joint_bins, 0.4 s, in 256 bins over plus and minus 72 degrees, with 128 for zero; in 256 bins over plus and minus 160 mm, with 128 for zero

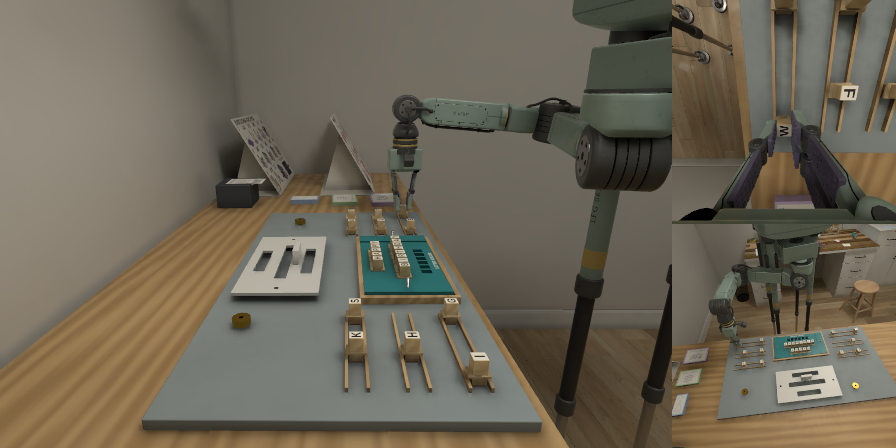R joints 118 94 -83 103 -85 95 -92, 428 -456 56, 0 0 -100, 98 -21 0, 18. Torso joints 617. Base. Camera 811 582 340, -18 -94 -30, -98 19 -2

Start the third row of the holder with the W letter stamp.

128 128 128 128 128 128 128 25 128 128 128 128
